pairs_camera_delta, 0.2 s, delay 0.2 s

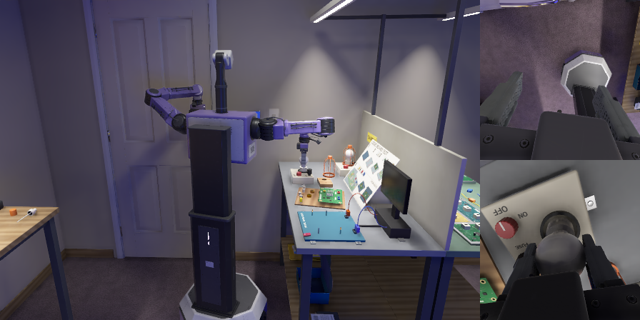R 399 6 2075, 1 96 29, 21 -28 94, 57. L -284 -257 2255, 1 96 29, 94 9 -32, 94. Base. Camera 731, -1 -96 -29

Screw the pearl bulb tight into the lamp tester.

R: position x=+0 y=+0 z=+0 rotation rx=+0.6 ry=+49.6 rz=+15.0 grip=-2 | L: position x=+0 y=+0 z=+0 | base forward=+0 left=+0 turn_left=+0.0
